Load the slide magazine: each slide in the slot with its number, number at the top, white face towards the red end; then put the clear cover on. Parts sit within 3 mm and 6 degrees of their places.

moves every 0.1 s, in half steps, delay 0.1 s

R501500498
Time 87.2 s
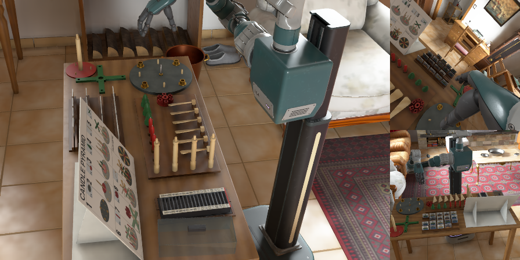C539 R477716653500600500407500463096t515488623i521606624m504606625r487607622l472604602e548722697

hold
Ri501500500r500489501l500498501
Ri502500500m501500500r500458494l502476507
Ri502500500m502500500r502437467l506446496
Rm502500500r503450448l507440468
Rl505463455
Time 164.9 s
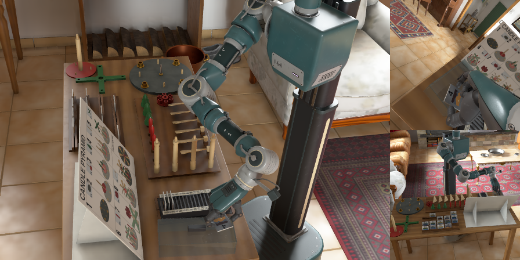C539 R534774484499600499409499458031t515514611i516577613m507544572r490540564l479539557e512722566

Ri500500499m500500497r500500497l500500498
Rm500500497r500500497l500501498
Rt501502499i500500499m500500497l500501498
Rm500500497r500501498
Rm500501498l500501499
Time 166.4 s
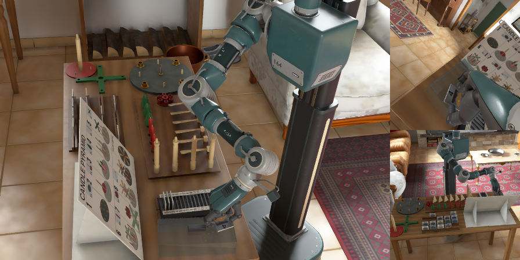C539 R534775484499600499409499458028t516517609i516576610m507545565r490542557l478541552e512723566

R500482500
R502482501
R503480500t500501499
R503480500
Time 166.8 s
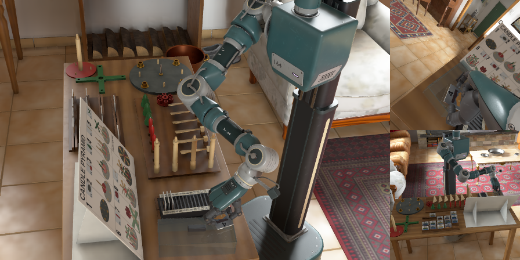C539 R534772484499600499409499458028t516517609i516576610m507545565r490542557l478541552e511722566

R503480500
R502482501
R502486501
R502490501
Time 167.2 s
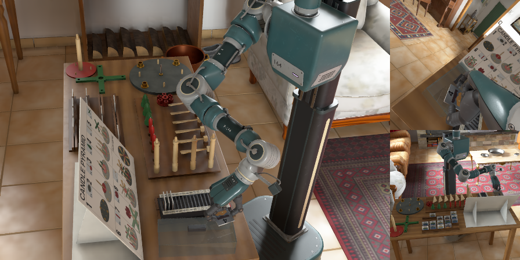C539 R534768484499600499409499458028t516517608i516576610m507545565r490542557l478541552e511721566

hold
hold
hold
R503498503500492500500
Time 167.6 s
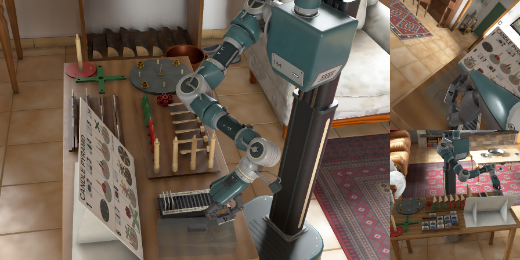C539 R534767484499600499409499458028t516517608i516576610m507545565r490542557l478541552e511720566

R505496504500482500500
R505498507500470500500e472488518
R506500508498458499500e461484528
R508500506498444499500e454482537
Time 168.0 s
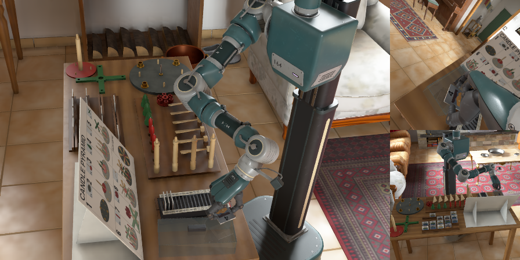C539 R534766485499600499415499447028t516517608i516576610m507545565r490542557l478541552e508719568

R508500506498434499500e452482543
R508500506498430499500e452478546
R508500506498430499500e456476544
R508500506498430496500e460472539
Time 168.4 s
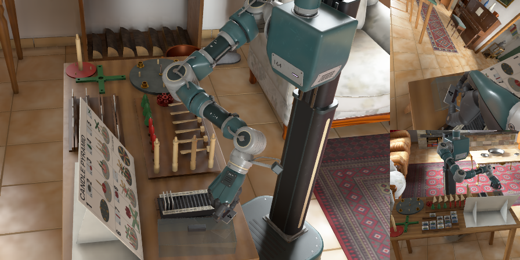C539 R536767486500600498446498416028t516517608i516576610m507545565r490542557l478541552e498715575

R508502506498430496500e462466533
R506502505500430497500e468464526
R506502505501430496500e474460515
R506502505501430496500e479452503
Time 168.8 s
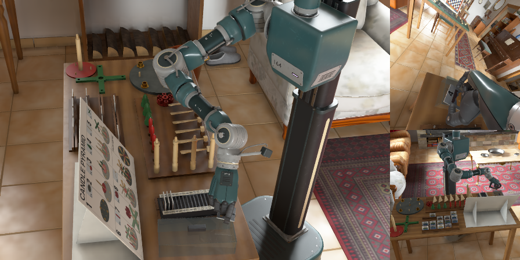C539 R537767488503600498494498400028t516517608i516576610m507545565r490542557l478541552e491708582

R506502505500430497500e485454496
R507502504500432497500e496468486
R509504502501434496500e506492484
R509504502501442496500
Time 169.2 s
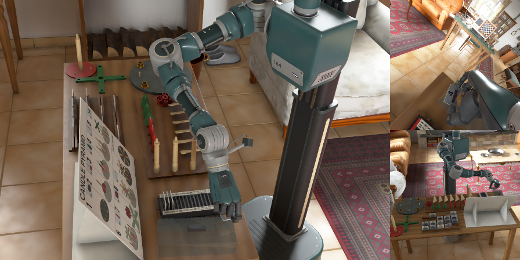C539 R538768489505600500542498409028t516517608i516576610m507545565r490542557l478541552e488700582

R509506502500452497500
R507506504501466498500
R507506504501478498500
hold
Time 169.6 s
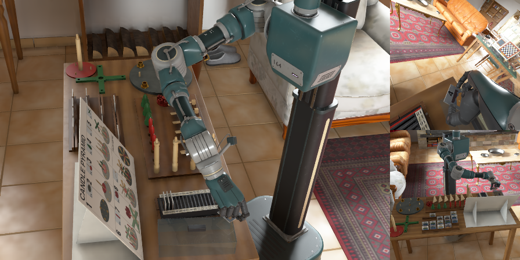C539 R540769490507600502571497429028t516517608i516576610m507545565r490542557l478541552e490703579

R503502503500496500500
hold
hold
hold
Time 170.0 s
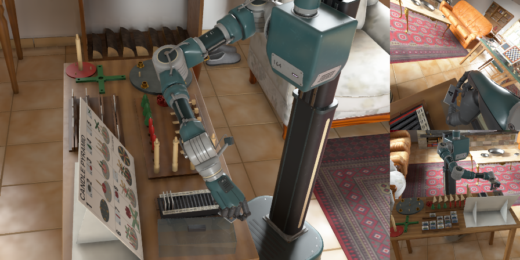C539 R540770490507600502574496433028t516517608i516576610m507545565r490542557l478541552e491704579

R501510498503500500500
R503518500
R503520500504498498500
R503516500i500499499
R503514500501500498500
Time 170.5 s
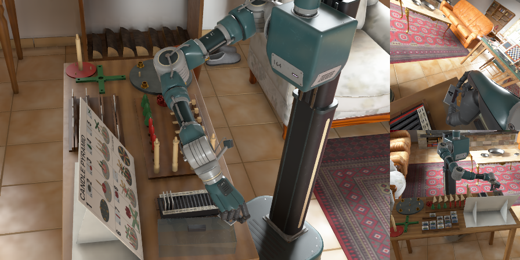C539 R540772490508600504574497433028t516517608i516576610m507545565r490542557l478541552e492706578

R502510501
R502506501
hold
hold
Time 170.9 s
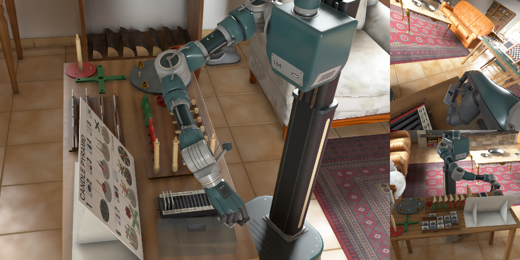C539 R540775490509599505574497433028t516517608i516576609m507545565r490542557l478541552e493708578

hold
hold
R501502498
R501504498
hold
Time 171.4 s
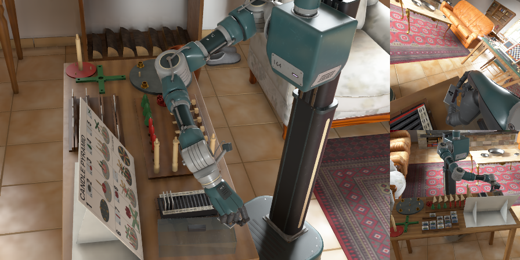C539 R540775490509600505574497433028t516517608i516576609m507545565r490542557l478541552e493708578

Rt500502500
Rt501504498i501497497
hold
Rt501505498i501495498
Rt500505499
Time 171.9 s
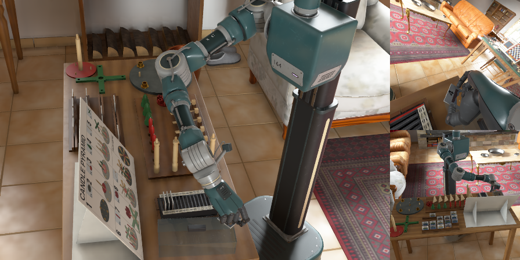C539 R540775490509600505574497433028t516517607i516577607m507545565r490542557l478541552e493708578

Rt500504499i501496499
Rt500501500i500499500
Rt500499500i500501500
R502498501t500498500
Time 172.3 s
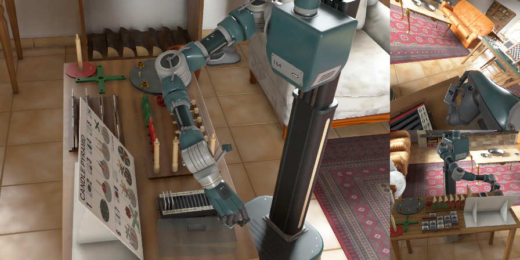C539 R540775490509600505574497433028t517518607i517577608m507545565r490542557l478541552e493708578

Rt499498501i499502502
Rt499494505i499505506m500499502r500500502l500500502
R503500500t499492509i499505508m500499505l500500503
Rt499494508i499505507m500499507r500498506l500500503
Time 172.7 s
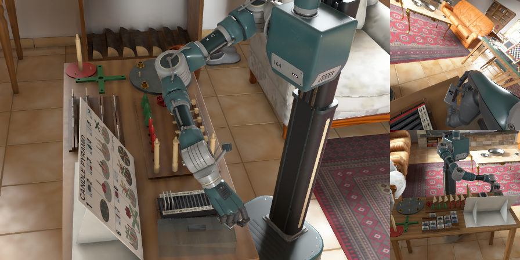C539 R540775490509600505574497433035t516513610i515581612m507544566r490542559l478541553e493708578

Ri500502504m500500506r500499505l501498504
Rr500499505
Rm500500502l500499503
hold
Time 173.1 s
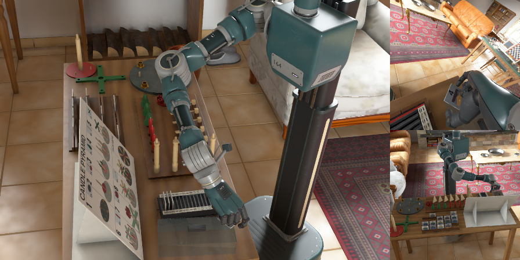C539 R540775490509600505574497433040t515509617i515585618m507544573r490540565l479539558e493708578

R503498500l500500501
R503496500r500500501
hold
R502494501
R502492501
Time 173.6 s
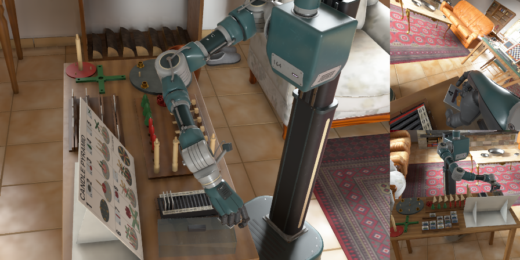C539 R540775490509600505574497433040t515509617i515584618m507543574r490540566l479539559e493708578

R502484501
R503478500e495482496
R503468500
R503462500
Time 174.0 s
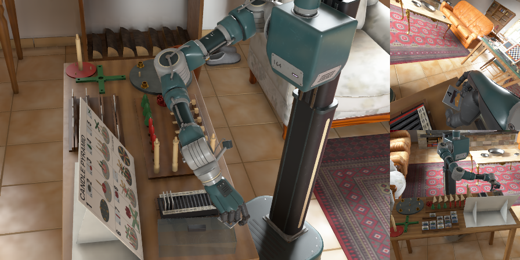C539 R540772490509600505574497433040t515509617i515584618m507543574r490540566l479539559e492706578

R503462500
R503466500
R503476500
R503486500
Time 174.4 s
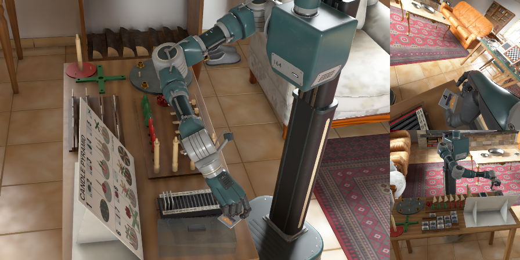C539 R540765490509600505574497433040t515509617i515584618m507543574r490540566l479539559e490702578

R503494500
hold
hold
hold
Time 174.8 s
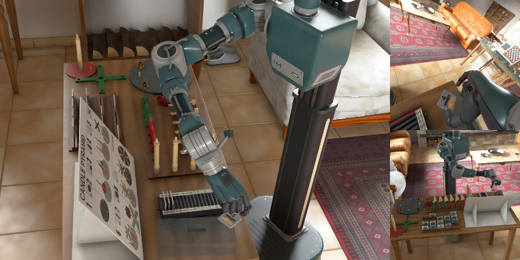C539 R540763490509600505574497433040t515509617i515584618m507543574r490540566l479539559e490701578

Ri500501501m500500501
Rt501495504i501506505m499501512
Rt503488506i504514507m498510532
Rt499484506i507517505m499538546
Rt499485502i506513501m501559536
Rt500492501i505506500m502544517
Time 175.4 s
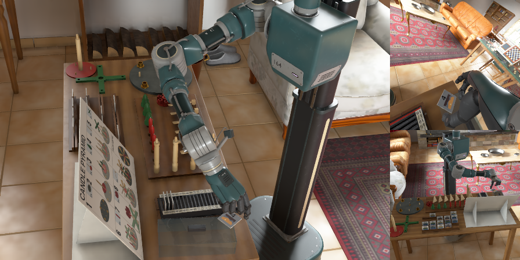C539 R540763490509600505574497433066t517497623i519600625m505555609r490540566l479539559e490701578

Rt500496500m501525502
Rm500511500
Rm500507500
R504496501502498501500t500508501i500493501m500494500
